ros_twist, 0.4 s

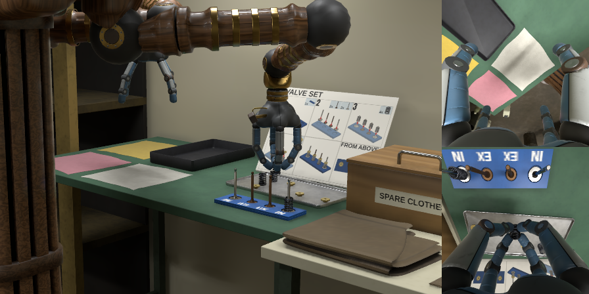R 623 -281 937, 0 -1 -100, 71 70 0, 19, tips 0 -18 178, 18 0 179, 0 20 179, -20 0 179. L 587 199 1094, 0 0 -100, 0 -100 0, 195, tips 0 110 179, 110 0 179, 0 -110 179, -110 0 179. Base. Camera -951 -1441 1377, 74 64 -20, 66 -75 0

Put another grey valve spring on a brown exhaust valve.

right_twist: {linear: {x: -0.121, y: -0.070, z: 0.095}, angular: {x: 0.00, y: 0.00, z: 0.00}}
right_gripper: {position: 0.004}
right_thumb: {thumb_x: 0.000, thumb_y: 0.000, thumb_z: 0.000}
right_index: {index_x: 0.000, index_y: 0.000, index_z: 0.000}
right_middle: {middle_x: 0.000, middle_y: 0.000, middle_z: 0.000}
right_ring: {ring_x: 0.000, ring_y: 0.000, ring_z: 0.000}
left_twist: {linear: {x: -0.001, y: -0.001, z: 0.001}, angular: {x: 0.00, y: 0.00, z: 0.00}}
left_gripper: {position: 0.195}
left_thumb: {thumb_x: 0.000, thumb_y: 0.000, thumb_z: 0.000}
left_index: {index_x: 0.000, index_y: 0.000, index_z: 0.000}
left_middle: {middle_x: 0.000, middle_y: 0.000, middle_z: 0.000}
left_ring: {ring_x: 0.000, ring_y: 0.000, ring_z: 0.000}
cmd_vel: {linear: {x: 0.000, y: 0.000}, angular: {z: 0.000}}
